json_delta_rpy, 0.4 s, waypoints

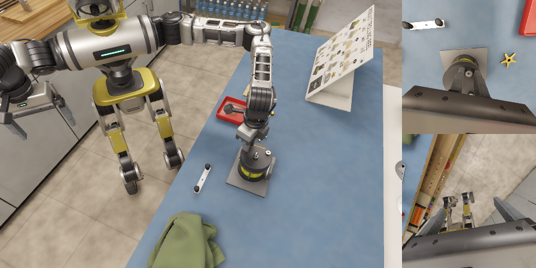R 344 -211 309, 0 0 -100, 0 -100 0, 110. L 483 328 124, 0 0 -100, -46 89 0, 22. Base. Camera 862 25 793, -57 21 -79, 36 93 -2

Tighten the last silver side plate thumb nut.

{"right": {"position": {"x": 0.0, "y": -0.1, "z": 0.3}}, "left": {"position": {"x": 0.0, "y": -0.4, "z": 0.3}, "rotation": {"roll": 0.1, "pitch": -0.1, "yaw": 51.6}}, "base": {"forward": 0.1, "left": 0.0, "turn_left": 0.0}}
